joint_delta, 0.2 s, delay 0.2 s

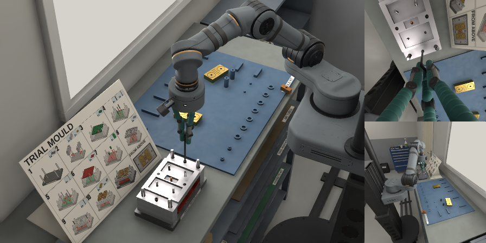R joints 28 -90 41 63 -27 90 104, 412 323 168, 0 0 -100, 93 37 0, 9. Torso joints 778. Base. Camera -127 1411 1331, 34 -66 -67, -89 -45 -1

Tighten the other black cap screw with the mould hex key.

R445551471489481549368491
